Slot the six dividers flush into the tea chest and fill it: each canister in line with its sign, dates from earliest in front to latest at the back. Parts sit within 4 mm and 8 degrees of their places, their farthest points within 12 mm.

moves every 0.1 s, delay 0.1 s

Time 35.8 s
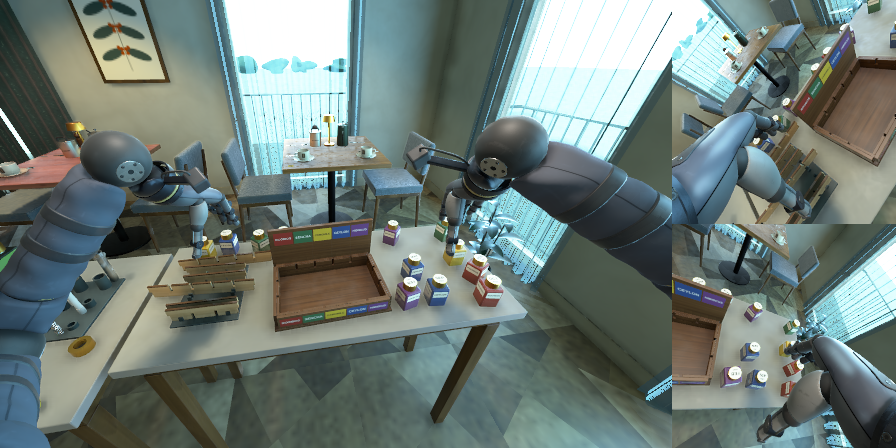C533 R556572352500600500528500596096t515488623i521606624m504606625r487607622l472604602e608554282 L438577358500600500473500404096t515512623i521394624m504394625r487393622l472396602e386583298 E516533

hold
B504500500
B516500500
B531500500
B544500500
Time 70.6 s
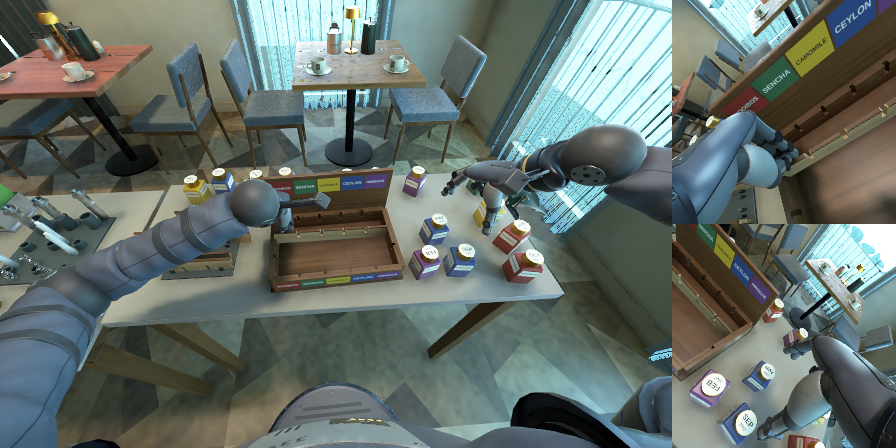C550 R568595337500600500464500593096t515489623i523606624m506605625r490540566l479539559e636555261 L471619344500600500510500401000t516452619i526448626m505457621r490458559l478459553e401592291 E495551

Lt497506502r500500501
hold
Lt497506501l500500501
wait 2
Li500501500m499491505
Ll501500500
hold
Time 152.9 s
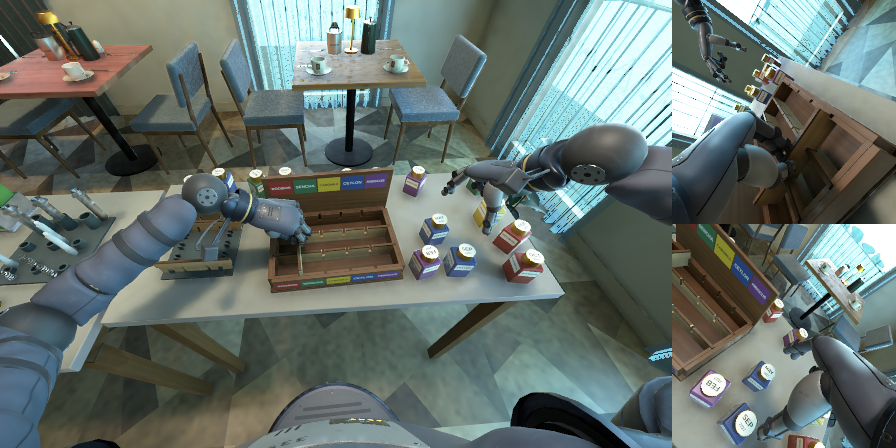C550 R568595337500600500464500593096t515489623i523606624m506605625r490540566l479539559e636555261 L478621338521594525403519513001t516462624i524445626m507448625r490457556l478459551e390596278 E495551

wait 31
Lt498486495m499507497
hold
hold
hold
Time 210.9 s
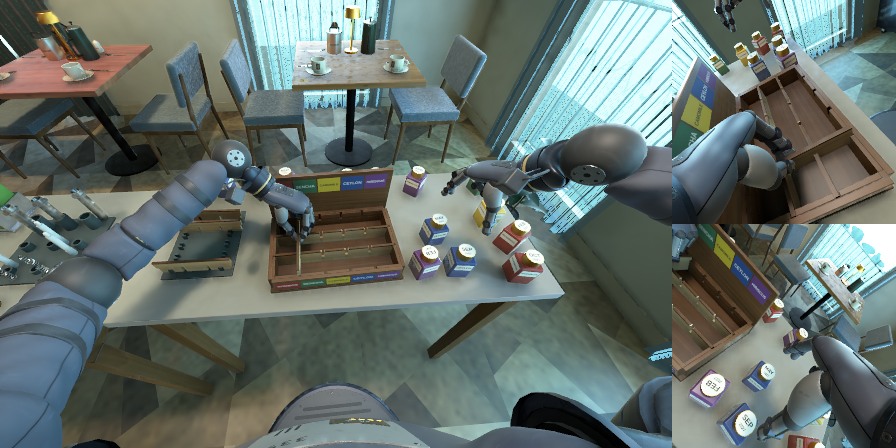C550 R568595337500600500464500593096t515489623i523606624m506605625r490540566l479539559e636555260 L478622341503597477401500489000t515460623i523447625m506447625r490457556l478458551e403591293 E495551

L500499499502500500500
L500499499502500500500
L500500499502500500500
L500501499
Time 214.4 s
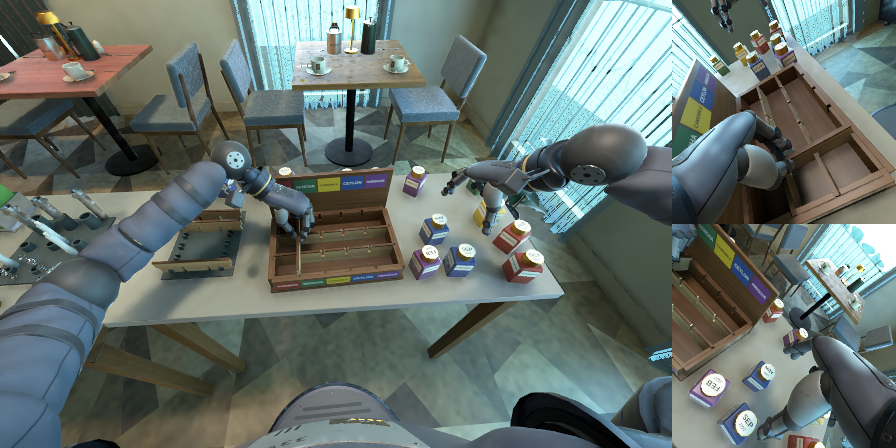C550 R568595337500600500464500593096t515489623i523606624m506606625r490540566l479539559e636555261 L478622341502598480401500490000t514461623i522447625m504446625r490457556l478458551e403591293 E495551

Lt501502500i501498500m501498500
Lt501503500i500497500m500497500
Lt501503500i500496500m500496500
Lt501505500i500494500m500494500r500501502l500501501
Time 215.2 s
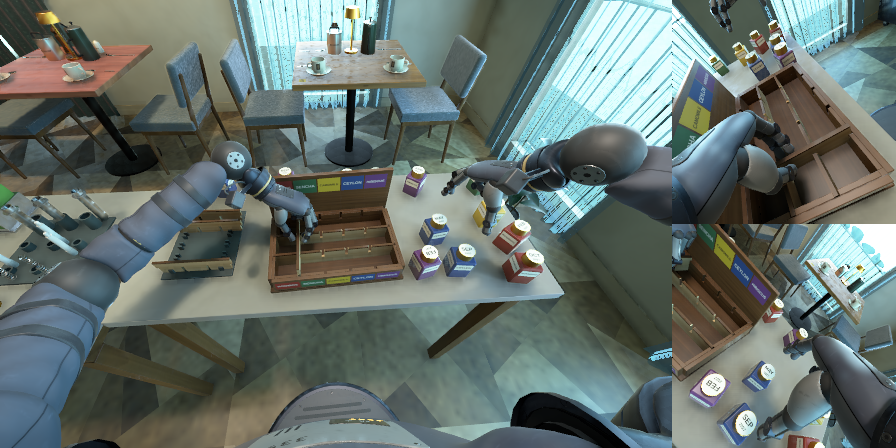C550 R568595337500600500464500593096t515489623i523606624m506606625r490540566l479539559e636555261 L478623341502598480401500490015t515468625i523438625m506438626r490459561l478460556e403591293 E495551

hold
L500500499r500500502l500500502
L501499495502500500500r500500502l500500502
L501499490503500500500e491499494
L501499487504500500500r500500502
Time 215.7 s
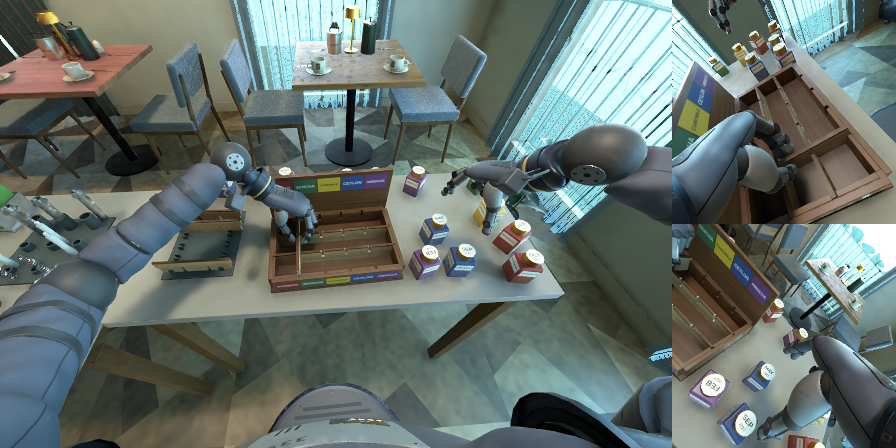C550 R568595337500600500464500593096t515489623i523606624m506606625r490540566l479539559e636555260 L478622339502598483401500490015t515468625i523438625m506438626r490459564l478460558e401591291 E495551

L501499488504500500500l501500501
L500500493
L500500498r500501501
Ll500501500
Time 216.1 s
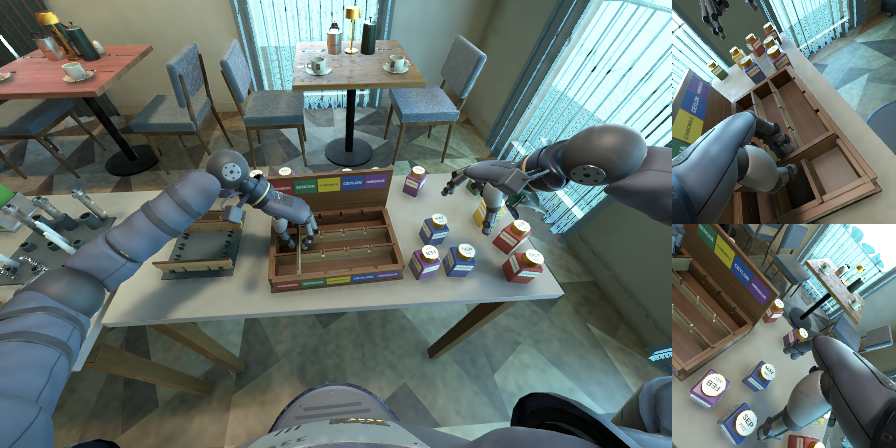C550 R568595337500600500464500593096t515489623i523606624m506606625r490540566l479539559e636555261 L478622336502599486401500490015t515468625i523438625m506438626r490459566l479460559e398591289 E495551

Lt500495500i500504500m501505500
Li500505500m501506500
Lt500494500i500505500m500506500
Lt500495500i500506500m500506500
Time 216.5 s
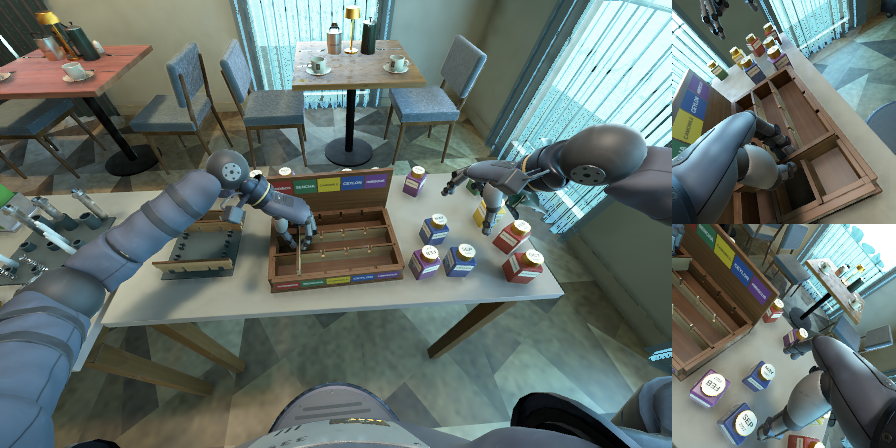C550 R568595337500600500464500593096t515489623i523606624m506606625r490540566l479539559e636555261 L478622336502599486401500490005t515463625i523443626m507444626r490460566l479461559e398591289 E495551

Lt500498500i500506500m500506500
Lt500498499m500502499
Lt502481492i498508496m499509494r500500499l500499499
Lt505464482i496515492m498516490r500500497l501500498
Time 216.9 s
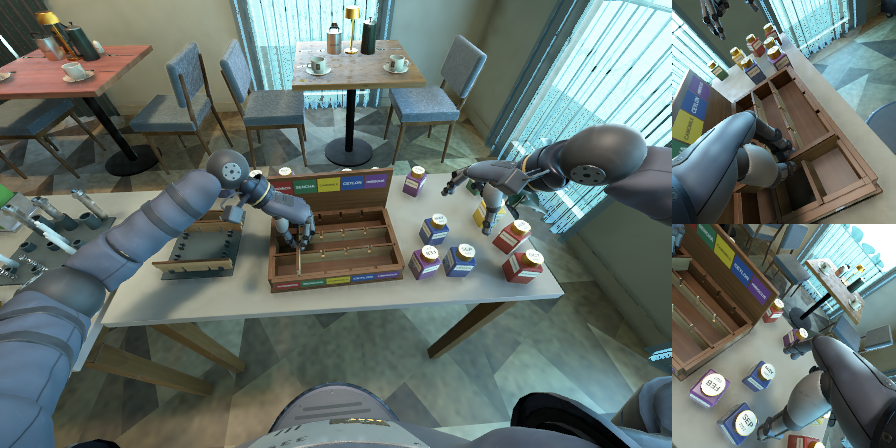C550 R568595337500600500464500593096t515489623i523606624m506605625r490540566l479539559e636555261 L479622336502599486401500490002t515463625i524446626m507446626r490460566l479461559e398591290 E495551

Lt507454471i495520488m498521486l501500497
Lt507456473r500500497l501500497
Li496521489r500500497
Lm498522486r500500497l500500498
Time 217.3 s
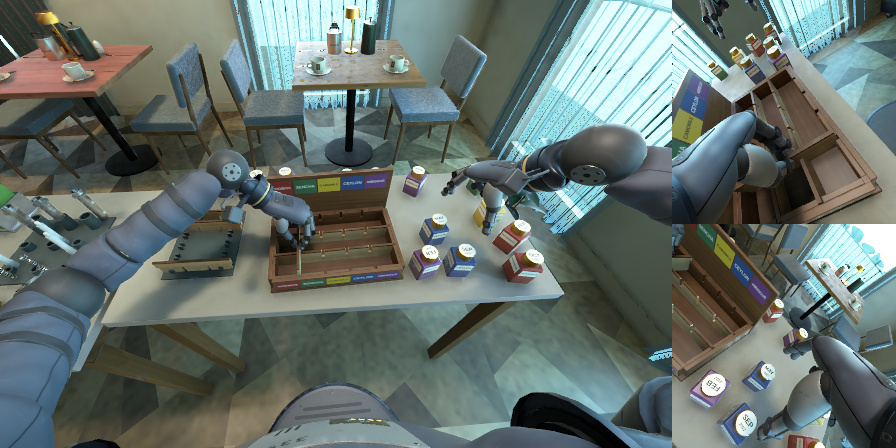C550 R568595337500600500464500593096t515489623i523606624m506605625r490540566l479539559e636555261 L478622336502599486401500490000t515460624i523446625m506446625r491460562l479461556e398591289 E495551

Lr500500497l500500498
hold
L500500500501500500500r500499497l500499498
L500501500504500501500
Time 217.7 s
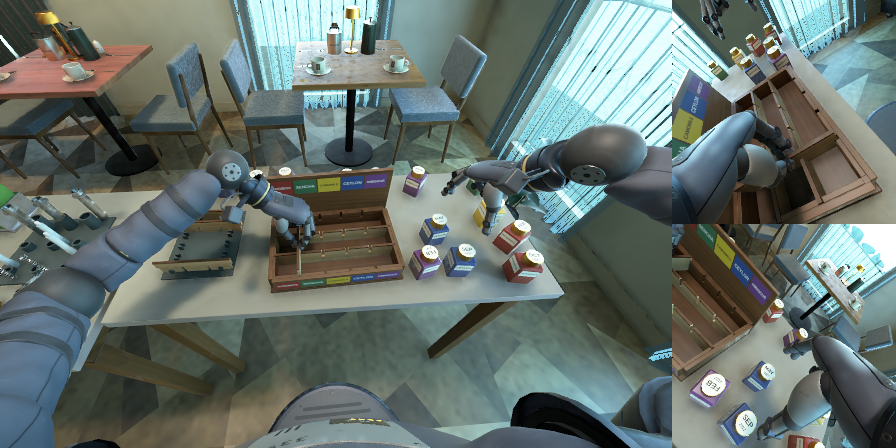C550 R568595337500600500464500593096t515489623i523606624m506606625r490540566l479539559e636555261 L478622336502599486401501490000t515460624i523446625m507446625r491460559l479460553e398591289 E495551

L500502499507500501500
L500502499509500501500r499499499l500499499
L500503499509500501500
L500505499508500501500
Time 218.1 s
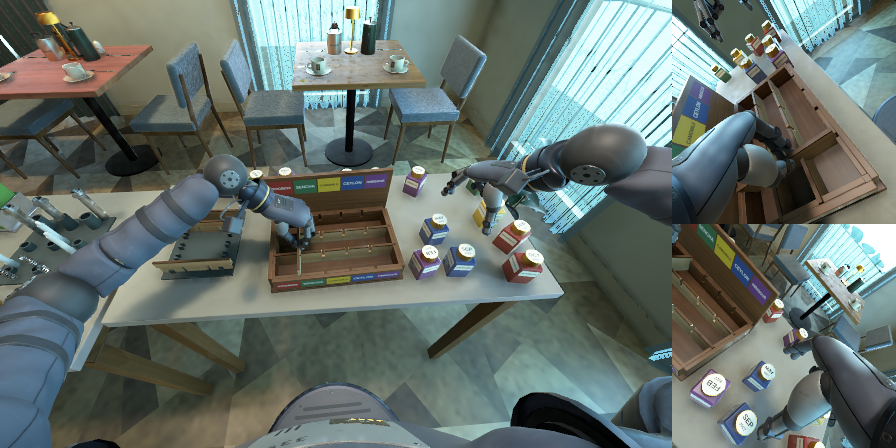C550 R568595337500600500464500593096t515489623i523606624m506606625r490540566l479539559e636555261 L478623336501600497400500490000t515460624i523446625m507446625r490459557l479459552e397592288 E495551

L500506500506500501500r500499499l500499499
L500507500
L500508501
Lr500499499
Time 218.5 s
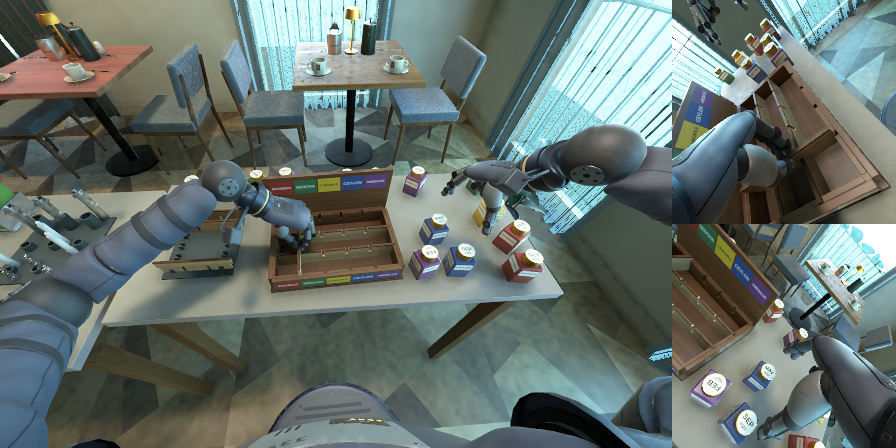C550 R568595338500600500464500593096t515489623i523606624m506605625r490540566l479539559e636555261 L479623336500600504400501490000t515460624i523447625m507446625r490458556l478458551e395592286 E495551

hold
hold
hold
hold
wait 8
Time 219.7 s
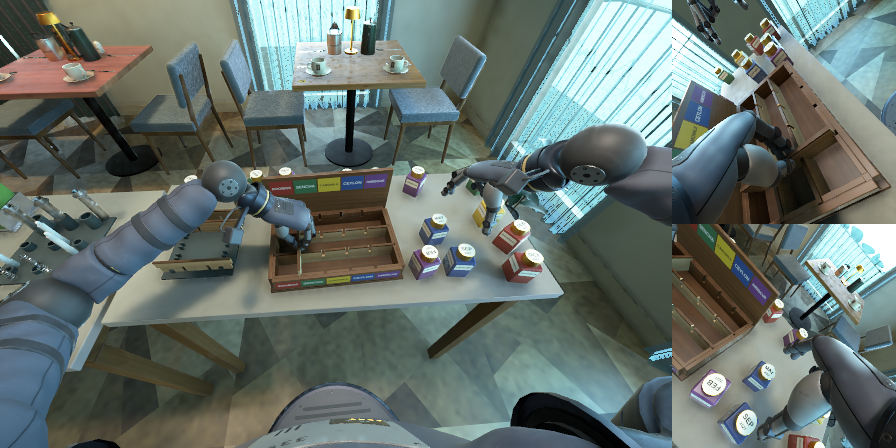C550 R568595337500600500464500593096t515489623i523606624m506606625r490540566l479539559e636555261 L479623336500600504400501490000t515460624i523447625m507446625r490457556l478458551e395592286 E495551

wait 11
L499503501
L499501501
L499499501t506458473
L499497501501500501500
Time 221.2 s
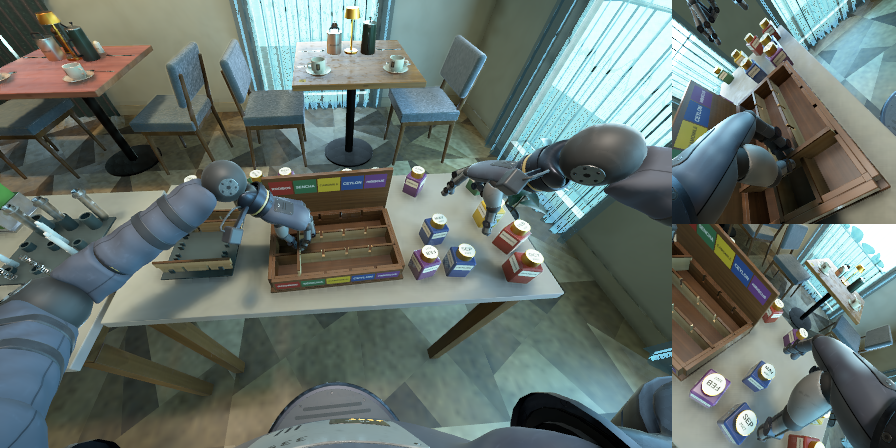C550 R568595337500600500464500593096t515489623i523606624m506606625r490540566l479539559e636555261 L478623336500600503400500490000t515460624i523446625m507446625r490457556l478458551e395592286 E495551

L499497501502500501500
hold
L499499501502500500500
hold
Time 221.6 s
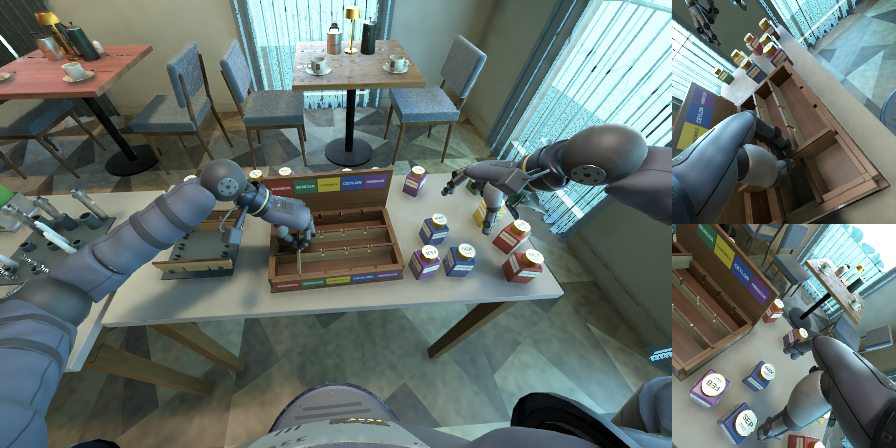C550 R568595337500600500464500593096t515489623i523606624m506606625r490540566l479539559e636555261 L478622336500600505400500491000t515460624i523446625m507446626r490457556l478458551e394592286 E495551

L499500501502499500500
L500502501
L500503501
L500504502
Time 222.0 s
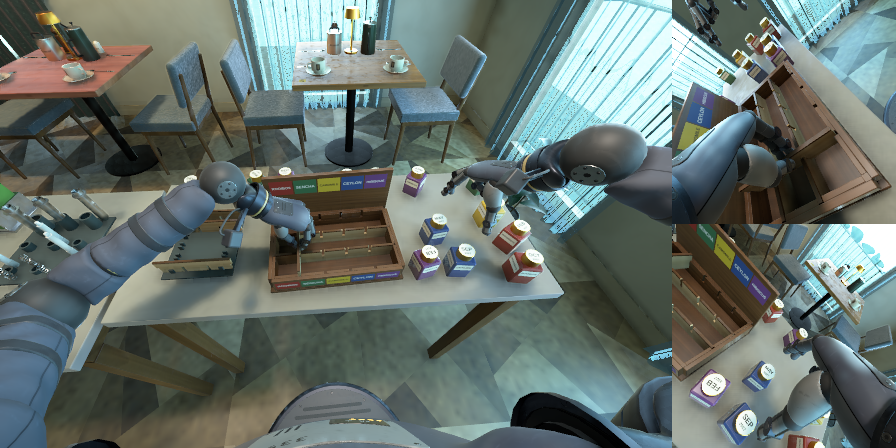C550 R568595337500600500464500593096t515489623i523606624m506606625r490540566l479539559e636555261 L479622336500600506401500490000t515460624i523446625m507446626r490457556l478458551e394592286 E495551

L499505502
L499506501
hold
hold
Lt505459474m497523484
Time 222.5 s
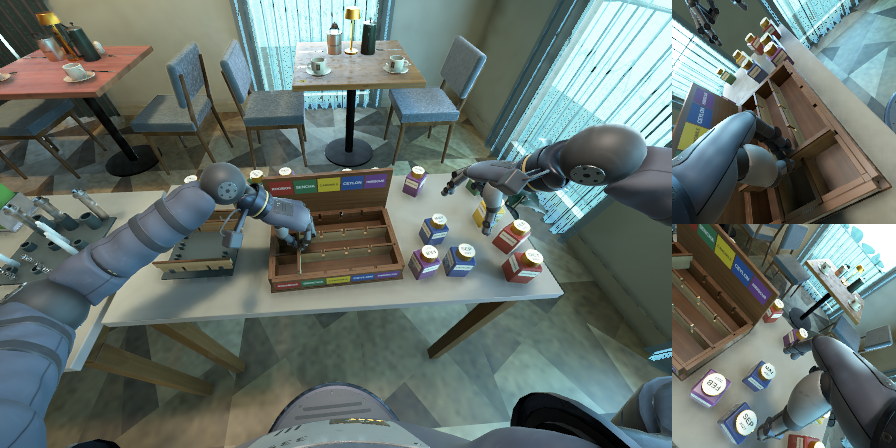C550 R568595337500600500464500593096t515489623i523606624m506605625r490540566l479539559e636555261 L478623336500600507401501490000t515460624i523446625m507446626r490457556l478458551e394592286 E495551

hold
hold
hold
hold
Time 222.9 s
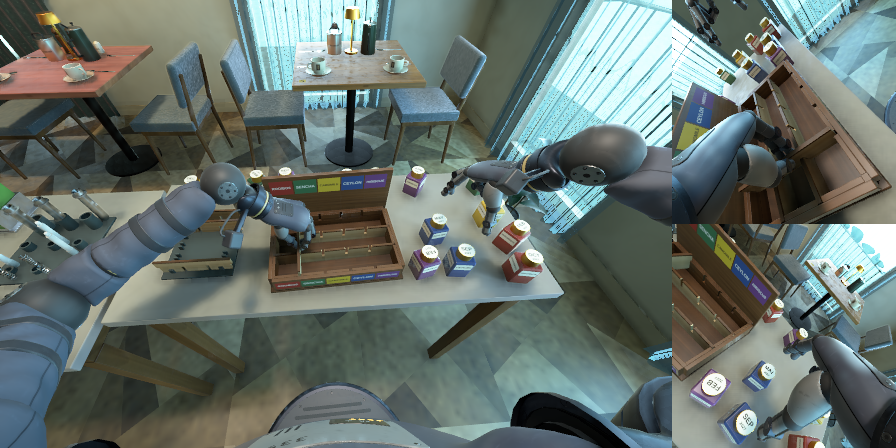C550 R568595337500600500464500593096t515489623i523606624m506606625r490540566l479539559e636555261 L479623336500600507401501490000t515460624i523446625m507446625r490457556l478458551e394592286 E495551

hold
hold
hold
hold
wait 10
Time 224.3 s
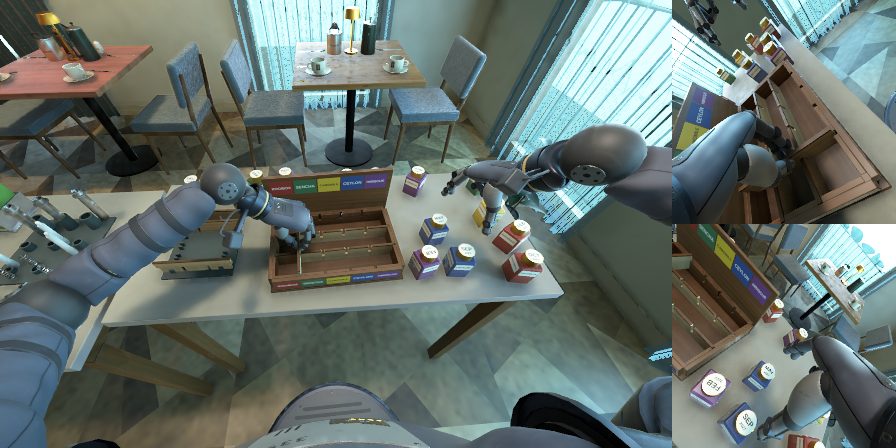C550 R568595337500600500464500593096t515489623i523606624m506606625r490540566l479539559e636555261 L478623336500600507401501490000t515460624i523446625m507446625r490457556l478458551e394592286 E495551

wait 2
L499502501501500498500
L500500500
L503500500499500505500
L506500501498500512500
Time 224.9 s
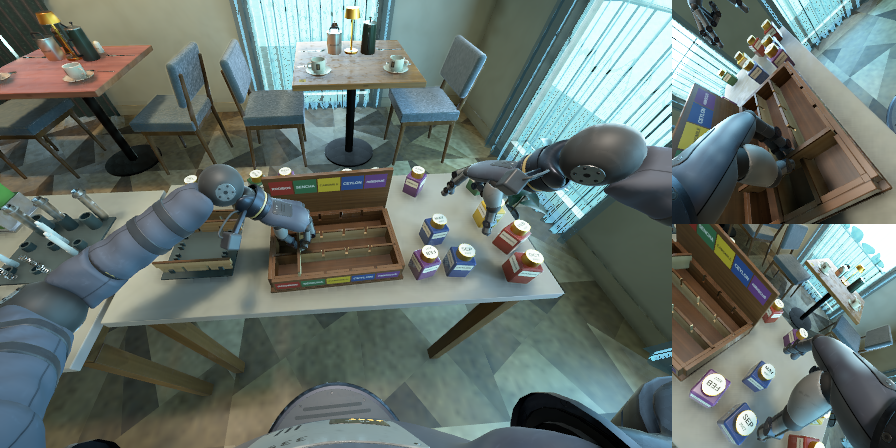C550 R568595337500600500464500593096t515489623i523606624m506605625r490540566l479539559e636555261 L479623335499600506401499490000t515460624i523446625m507446625r490457556l478458551e395592286 E495551

L505500501499500510500
L503500501500500503500i496520490
L498500500501500493500
L495501500502500485500
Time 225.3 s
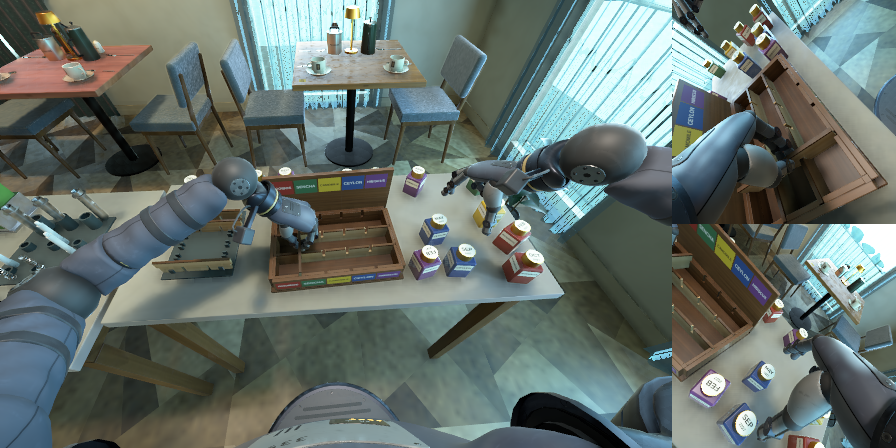C550 R568595337500600500464500593096t515489623i523606624m506606625r490540566l479539559e636555261 L479623335494600505401495490000t515460624i523446625m507446625r490457556l478458551e396591288 E495551

L493501499502499484500
L493501499502499487500
L498501500501500497500
L503502501499500507500
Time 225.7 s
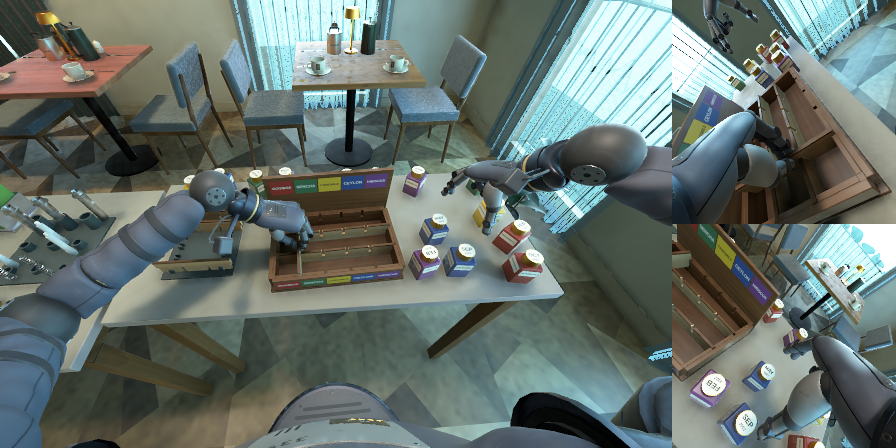C550 R568595337500600500464500593096t515489623i523606624m506606625r490540566l479539559e636555261 L478623335512599507401512489000t515459624i523446625m507446625r490457556l478458551e391594281 E495551

L503502501499500508500
L501502501
hold
L499503500
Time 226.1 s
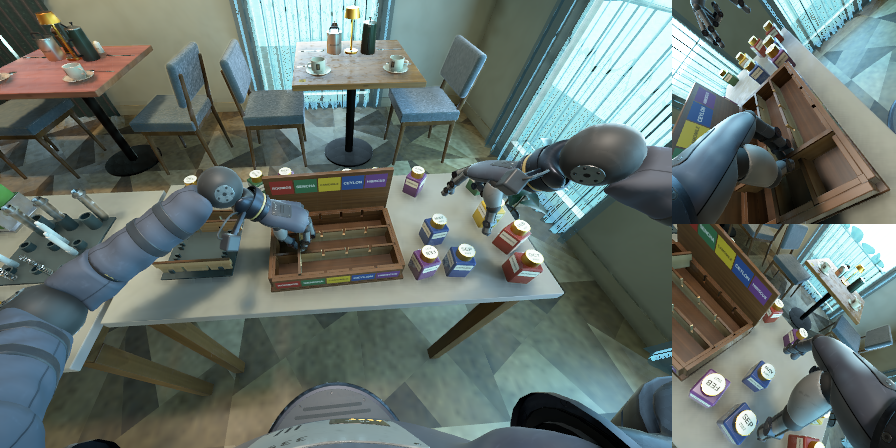C550 R568595337500600500464500593096t515489623i523606624m506606625r490540566l479539559e636555261 L479623335504600507401504489000t515459624i523446625m507446625r490457556l478458551e393593284 E495551

hold
hold
hold
hold
Lt506460475i496521489m497524484
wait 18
L500501499
L500500499
L500499499499500500500
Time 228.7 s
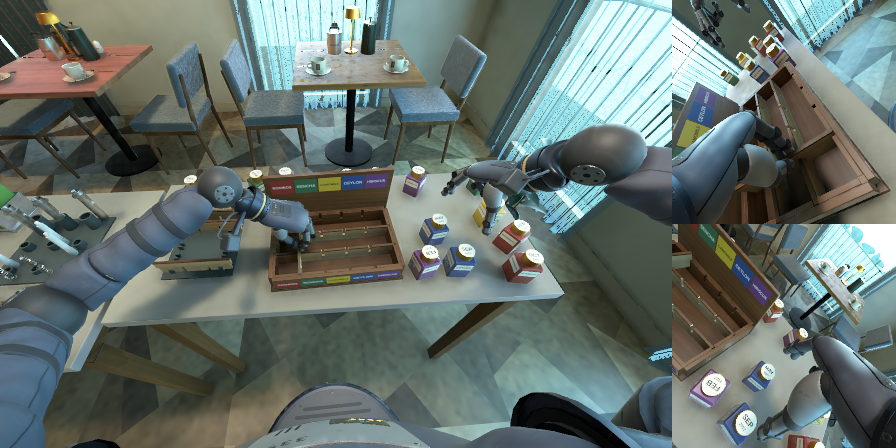C550 R568595337500600500464500593096t515489623i523606624m506606625r490540566l479539559e636555261 L479623335504600507401504489000t515460624i523446625m507446625r490457556l478458551e393593283 E495551

L499498499499500499500
L498498499499500495500
L497499499500500492500
L499499500500500498500
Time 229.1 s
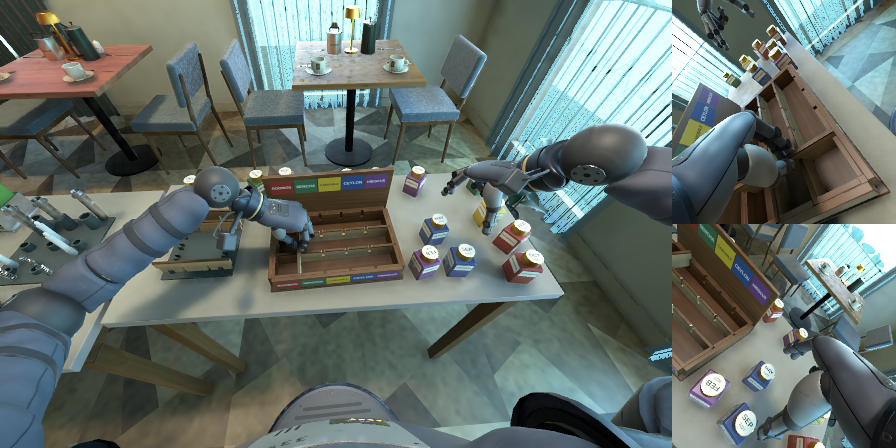C550 R568595337500600500464500593096t515489623i523606624m506606625r490540566l479539559e636555260 L478623335510599505401511489000t515460624i523446625m507446625r490457556l478458551e392594281 E495551

L502499500499500507500
L505500500499500511500
L505500500499500511500
L501501500500501503500
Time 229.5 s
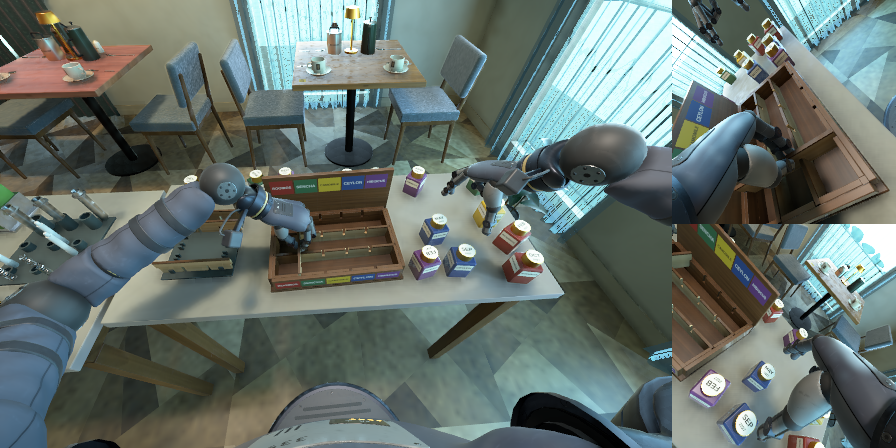C550 R568595337500600500464500593096t515489623i523606624m506606625r490540566l479539559e636555260 L479623335497600504401498489000t515460624i523446625m507446625r490457556l478458551e395592286 E495551

L498501500501500495500
L497502500
L498503500
L499504501
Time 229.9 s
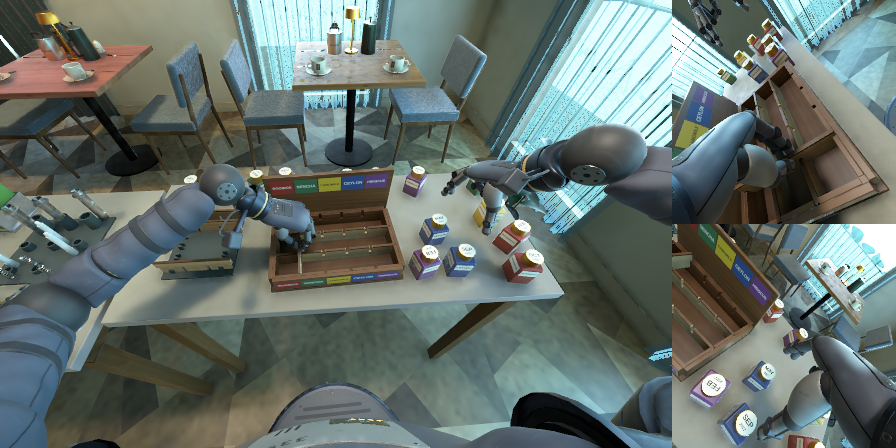C550 R568595337500600500464500593096t515489623i523606624m506606625r490540566l479539559e636555261 L479623335502600505401502489000t515460624i523446625m507446625r490457556l478458551e394593285 E495551

L500504501
hold
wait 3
L499504500
hold
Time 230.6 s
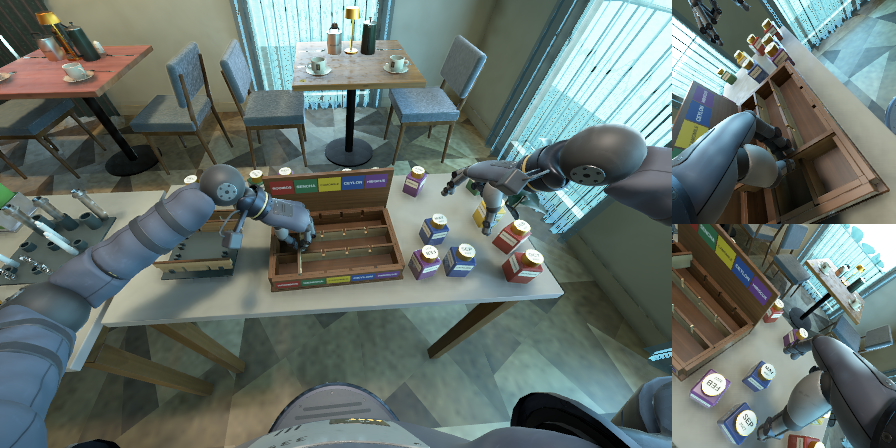C550 R568595337500600500464500593096t515489623i523606624m506606625r490540566l479539559e636555261 L479623335502600505401503489000t515460624i523447625m507446625r490457556l478458551e394593285 E495551

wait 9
Lt505460476
hold
hold
hold
hold
hold
hold
hold
L500502501498500500500
L500499501495500500500
L500498501494500499500
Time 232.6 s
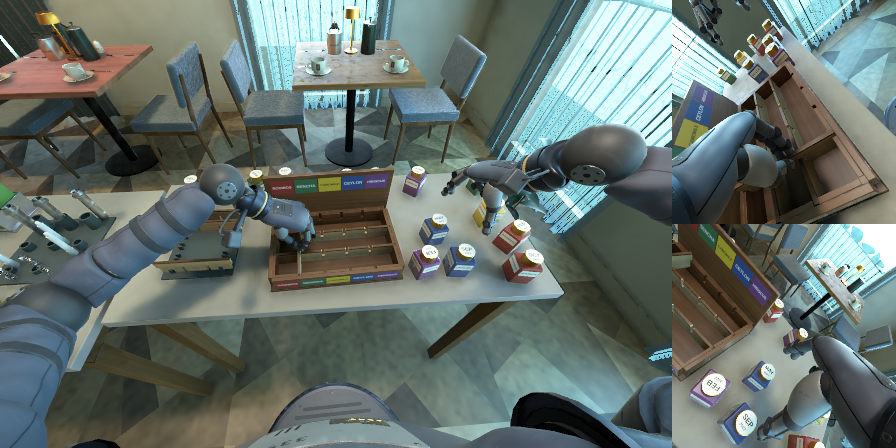C550 R568595337500600500464500593096t515489623i523606624m506605625r490540566l479539559e636555261 L479623335502600502401502489000t515460624i523446625m507446625r490457556l478458551e395593285 E495551

L499497501494500498500
L497498500496500495500
L497500499499500493500
L499501499499500498500
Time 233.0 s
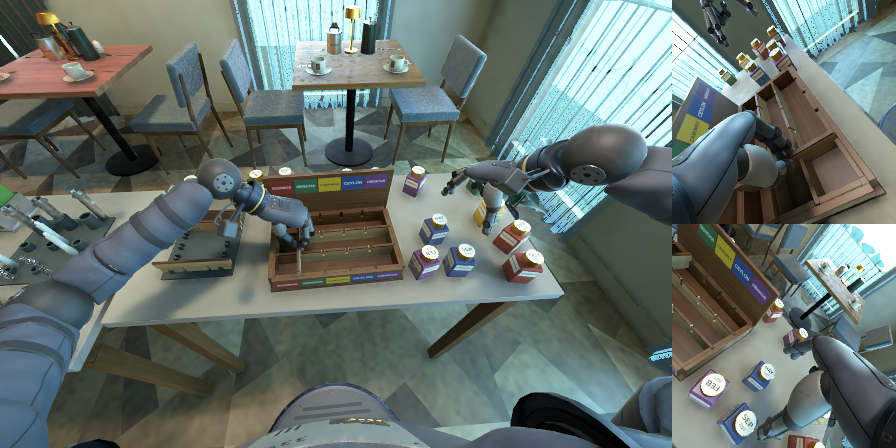C550 R568595337500600500464500593096t515489623i523606624m506606625r490540566l479539559e636555261 L478622335509600496401508489000t514460624i523446625m506446625r490457556l478458551e394594284 E495551

L502500500498500506500
L504500500498501511500e509488517
L505500500499501511500
L502500499500501503500
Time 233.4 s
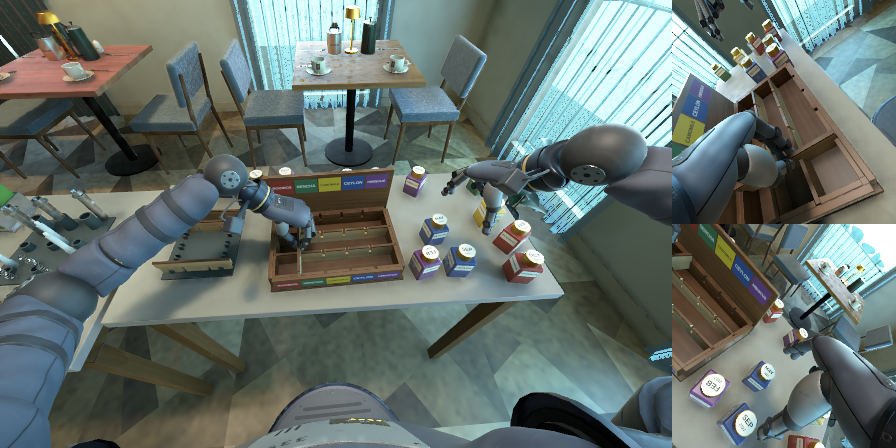C550 R568595337500600500464500593096t515489623i523606624m506606625r490540566l479539559e636555260 L479622335499600494401498489000t514460624i523447625m506446625r490457556l478458551e396591288 E495551

L498500499500500496500
L498500499500499495500
hold
hold
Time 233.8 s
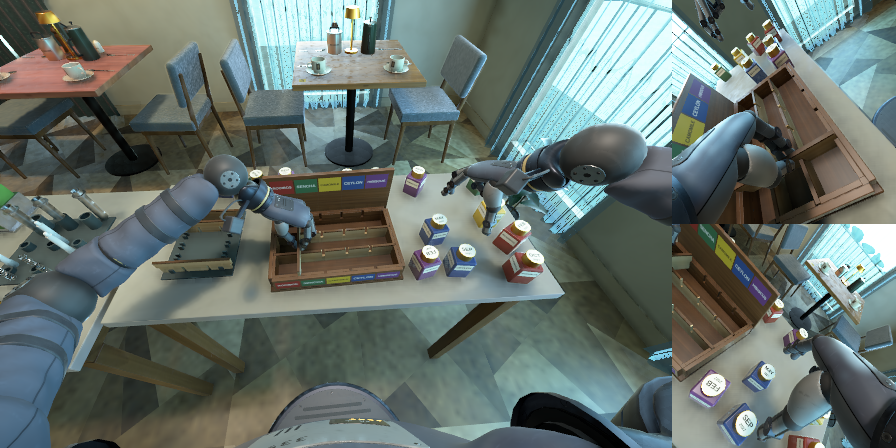C550 R568595337500600500464500593096t515489623i523606624m506606625r490540566l479539559e636555261 L479623335501600494401501489000t514460624i523447625m506447625r490457556l478458551e396591288 E495551

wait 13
Lt507459476
hold
hold
hold
hold
hold
hold
hold
hold
L500501500498500500500
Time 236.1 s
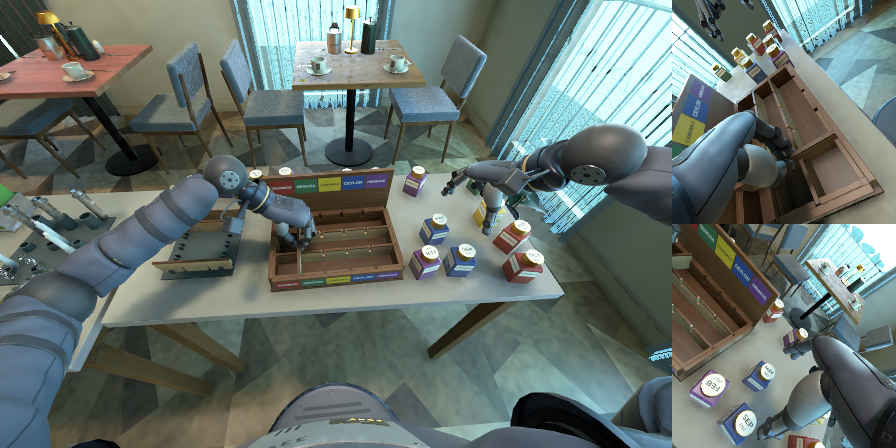C550 R568595337500600500464500593096t515489623i523606624m506606625r490540566l479539559e636555260 L479623335501600494401501489000t514460624i523447625m506447625r490457556l478458551e396591288 E495551

L500502500497500500500
L500503500497500500500
L500504500
L500505500498500500500
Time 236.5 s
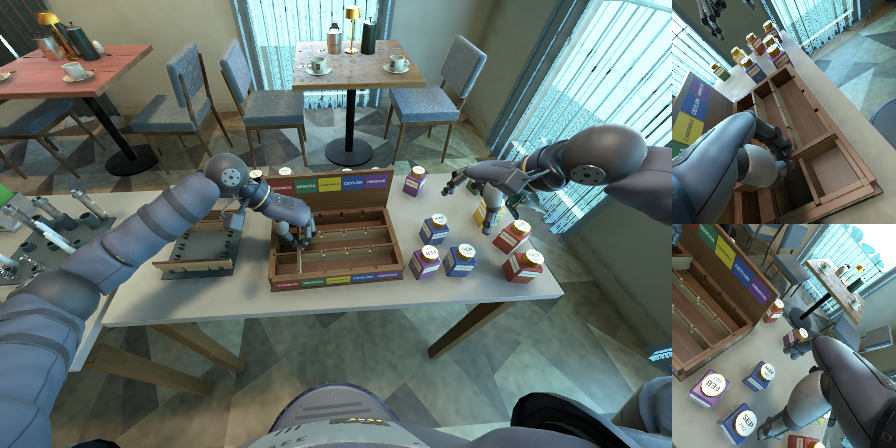C550 R568595337500600500464500593096t515489623i523606624m506605625r490540566l479539559e636555261 L479623336501600491401501489000t514460624i523447625m506447625r490457556l478458551e397591288 E495551

L500507499
L500508499
L500509499500500500500
hold
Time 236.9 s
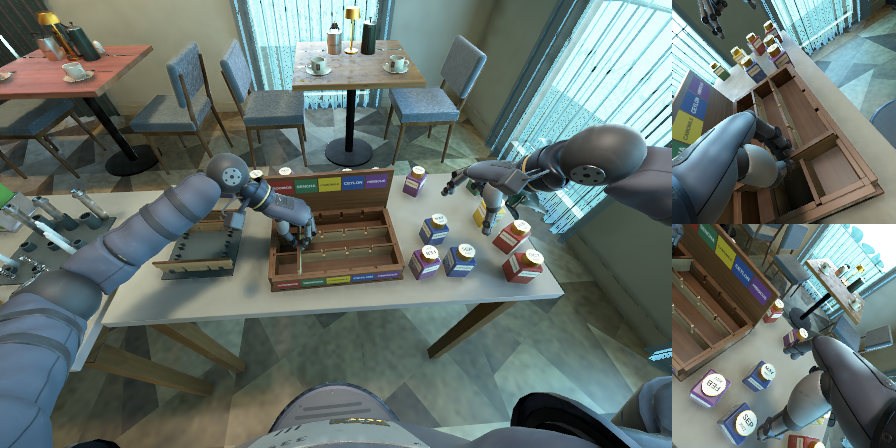C550 R568595337500600500464500593096t515489623i523606624m506606625r490540566l479539559e636555261 L479623336502600490401501489000t514461624i523447625m506447625r490457556l478458551e397591289 E495551

L500509498
hold
hold
Lt507458475m498522486
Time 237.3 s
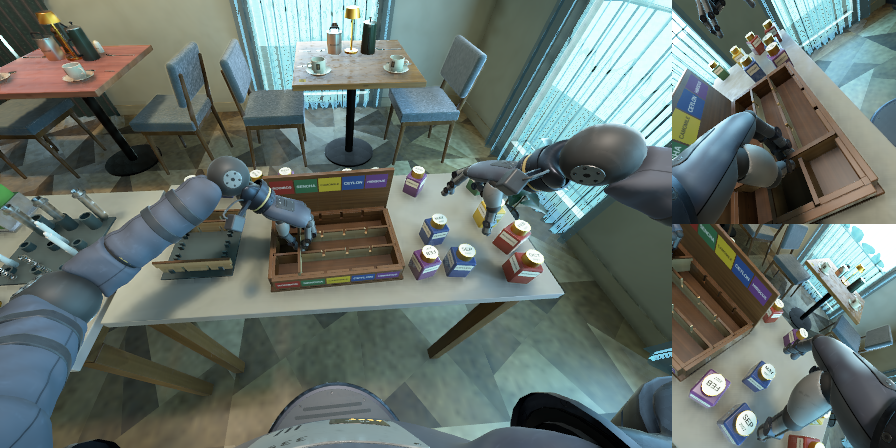C550 R568595337500600500464500593096t515489623i523606624m506606625r490540566l479539559e636555261 L479625336502600490401501489000t515461624i523447625m506447625r490457556l478458551e397592288 E495551

hold
hold
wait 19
L500503499501500500500
L500505499502500500500
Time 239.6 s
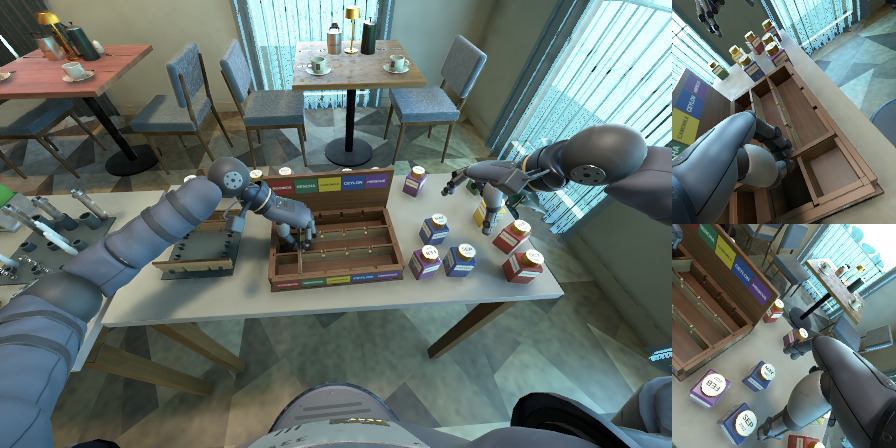C550 R568595337500600500464500593096t515489623i523606624m506606625r490540566l479539559e636555261 L479625336502600491401501489000t515461624i523447625m506447624r490457556l478458551e397592288 E495551

L499507499502500501500
L499508499
L499509499
L499509499500500500500
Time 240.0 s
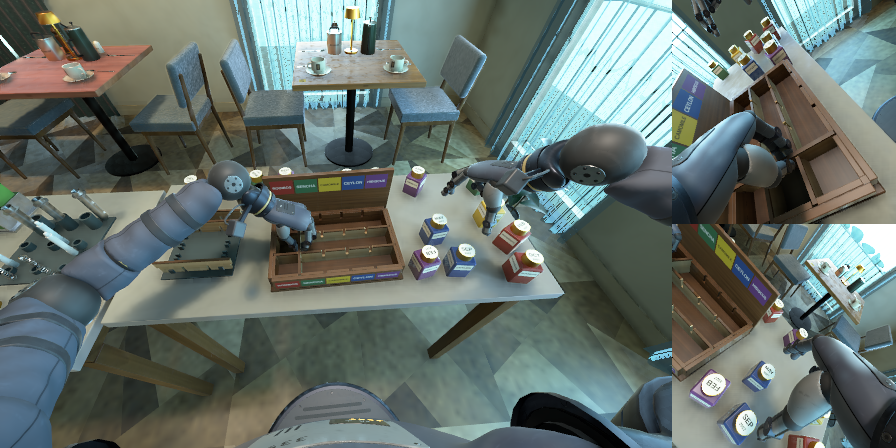C550 R568595337500600500464500593096t515489623i523606624m506606625r490540566l479539559e636555261 L479627336501600493401501489000t515461624i523447625m506447625r490457556l478458551e397593287 E495551

L499508499
L499509499
hold
Lm498521487
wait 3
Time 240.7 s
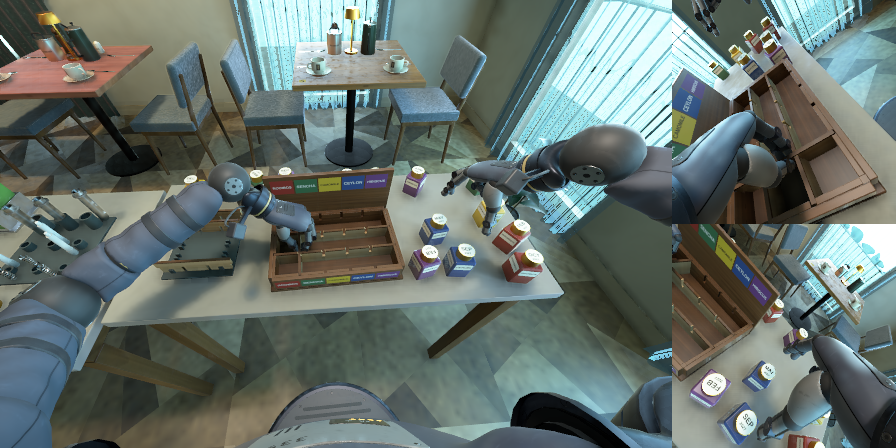C550 R568595337500600500464500593096t515489623i523606624m506606625r490540566l479539559e636555261 L479627336502600494401501489000t515461624i523447625m507447625r490457556l478458551e397593287 E495551

hold
hold
hold
hold
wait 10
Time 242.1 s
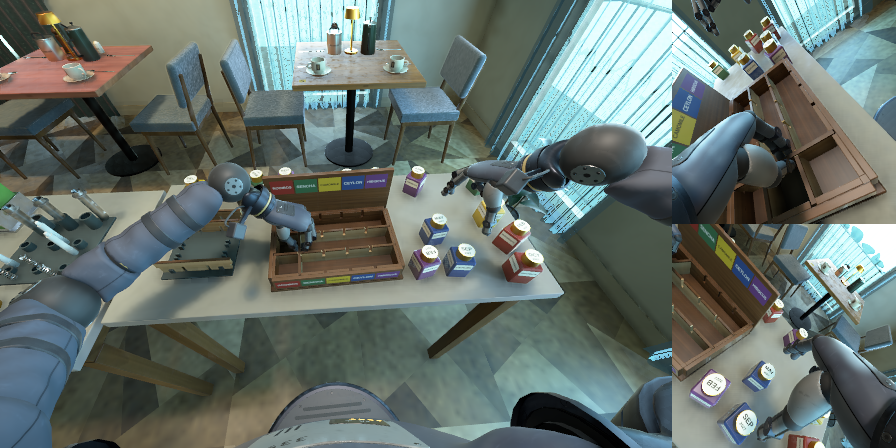C550 R568595337500600500464500593096t515489623i523606624m506605625r490540566l479539559e636555261 L479627336502600494401501489000t515460624i523447625m507447625r490457556l478458551e397593287 E495551

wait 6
L500506499
L500504500500500500500
L500502500
L500501500t504467483i497515493m498516491
L500500500t501488496i499505498m499506497
L500498500t500501500i499499500m500499500
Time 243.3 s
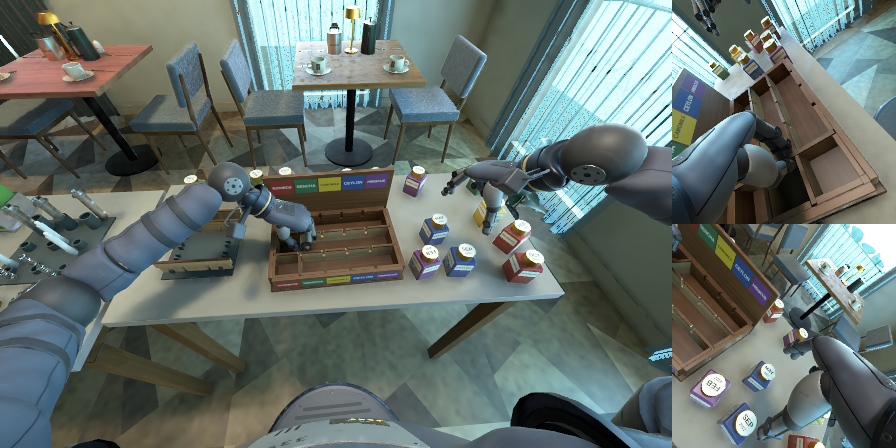C550 R568595337500600500464500593096t515489623i523606624m506606625r490540566l479539559e636555260 L479627336502600494401501489000t516461624i524447625m507447625r490457556l478458551e397593287 E495551

L500491499500498500500t499502500i500498500m500498500
L498483499501494500500t500503500i500497500m500497500
L494476498501490500500t500503500i500496500m500496500
L490472498500487500500t500503500i500495500m500496500r500501502l500501501
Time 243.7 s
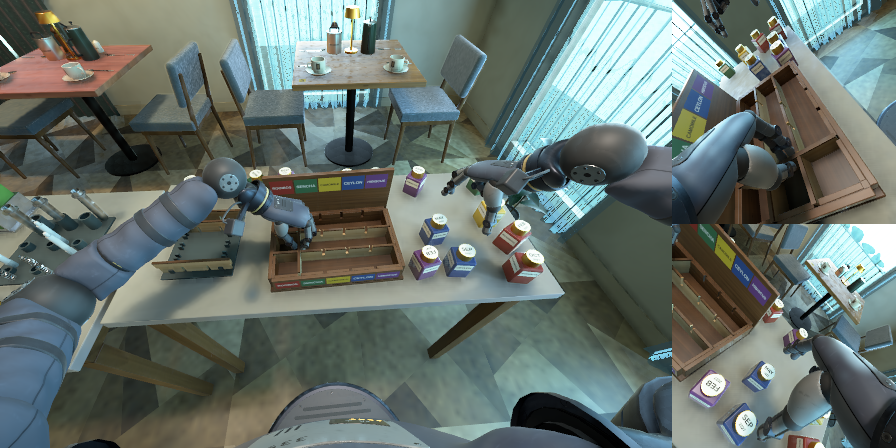C550 R568595337500600500464500593096t515489623i523606624m506606625r490540566l479539559e636555260 L478622335502600494401501483006t515464624i524444625m507443625r490457556l478458551e396592287 E495551

L484474498500485500500t500505500i500494500m500494500r500503503l500500503
L479478497500483500500r500502506l500501504
L475483496501482501500r500501504l501503504
L473488495501483501500r500500503l501502505
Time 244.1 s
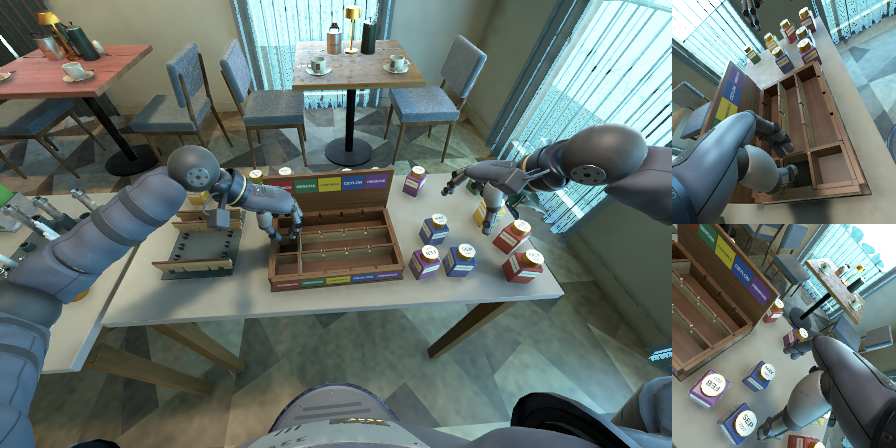C550 R568595337500600500464500593096t515489623i523606624m506606625r490540566l479539559e636555261 L471611335503600496408501460017t515469624i524438625m507437625r490460560l478459554e389587283 E495551

L472492495500483500500r500500502
L471494496500483500500r500500502
L469497496500483501500i500499500r500500502l500500502
L468500495500482501500r500500502
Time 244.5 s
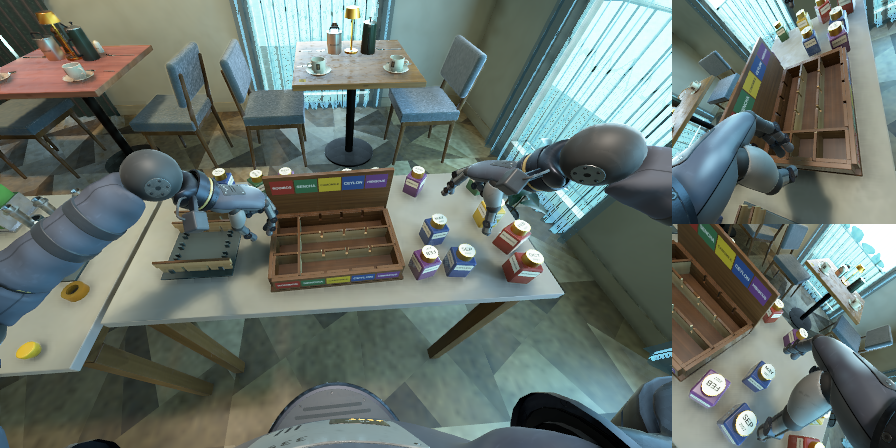C550 R568595337500600500464500593096t515489623i523606624m506605625r490540566l479539559e636555261 L456608333503600498424501435018t515469624i524437625m507437625r490460564l479461559e377582271 E495551

L468502495501482501500r500500502
L468504495501483501500r500500502
L469505495500483501500
L469506495500483501500
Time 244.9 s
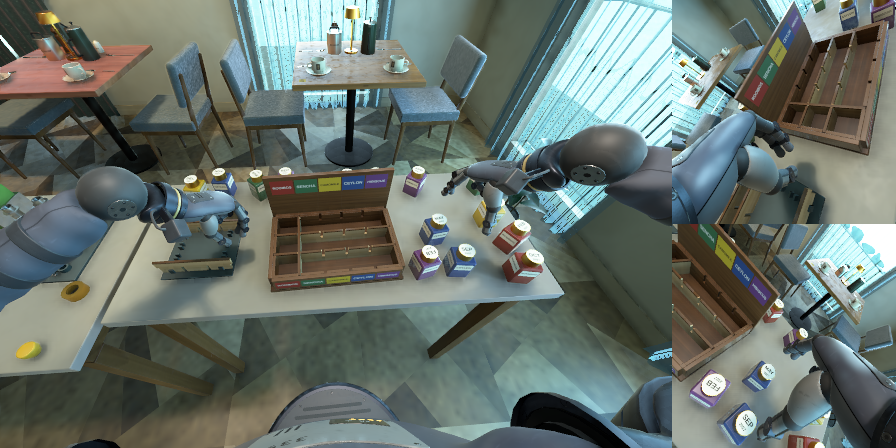C550 R568595337500600500464500593096t515489623i523606624m506605625r490540566l479539559e636555261 L443609331503600499444501417018t515469624i524436625m507437625r490460566l478461560e370578258 E495551

L469508495500483501500
L470509495500482501500
L471509496500482501500
L472509496500483501500
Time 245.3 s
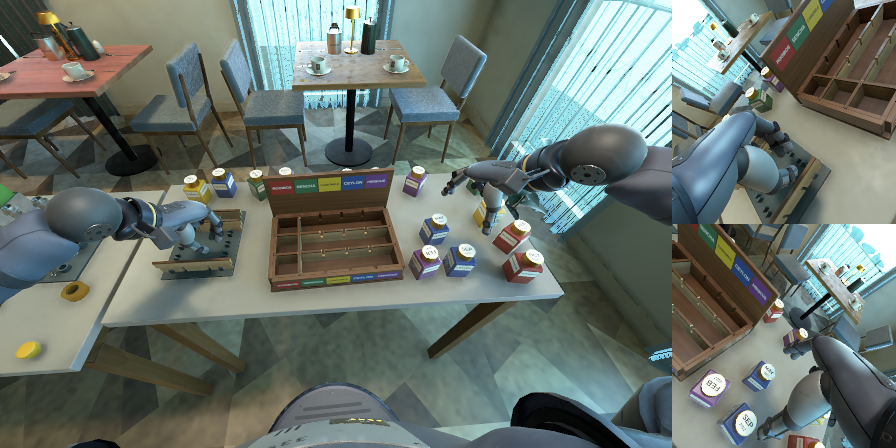C550 R568595337500600500464500593096t515489623i523606624m506605625r490540566l479539559e636555261 L429613329502600500468501405018t515469624i524436625m507437625r490460566l479461560e365572248 E495551

L475510496500483501500
L478510496500483501500
L482510497499483501500
L487508498499485501500
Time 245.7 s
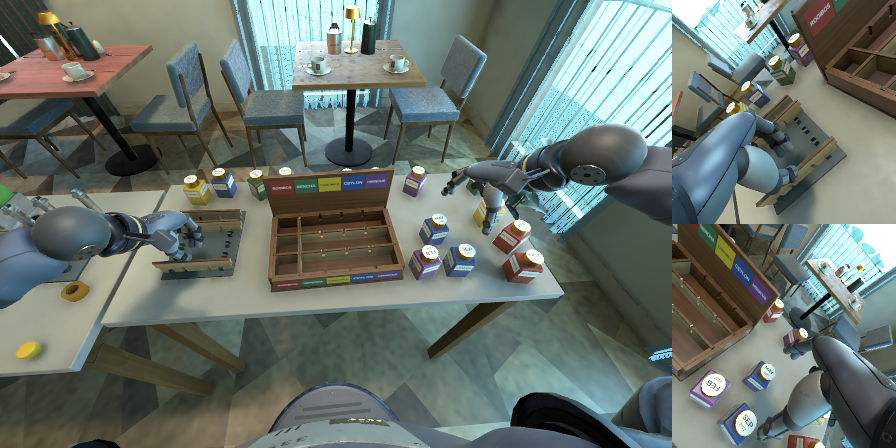C550 R568595337500600500464500593096t515489623i523606624m506606625r490540566l479539559e636555261 L419617327501600500493500400018t515469624i524436625m507437625r490460566l479461560e363569242 E495551

L492506499500489501500
L497504499500492501500
hold
L500500500500499500500
